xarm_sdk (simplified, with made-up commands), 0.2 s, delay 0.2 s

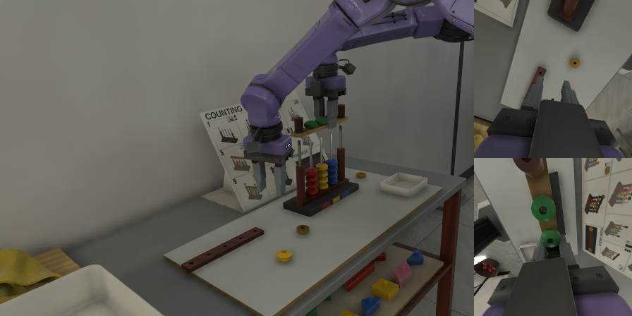R 595 17 223, 0 0 -100, 99 -15 0, 27. L 597 285 134, 7 -12 -99, -99 -12 -5, 38. Base. Camera 106 978 466, 62 -73 -29, -78 -62 -8
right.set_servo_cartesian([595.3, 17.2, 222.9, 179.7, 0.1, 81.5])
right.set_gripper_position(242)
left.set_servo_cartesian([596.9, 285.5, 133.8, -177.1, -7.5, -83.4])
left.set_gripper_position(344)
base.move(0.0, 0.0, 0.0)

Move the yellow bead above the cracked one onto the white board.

right.set_servo_cartesian([587.0, -35.6, 239.5, 179.8, 0.0, 81.5])
right.set_gripper_position(0)
left.set_servo_cartesian([528.3, 199.9, 154.6, -178.9, -23.9, -51.0])
base.move(0.1, 0.0, 0.0)
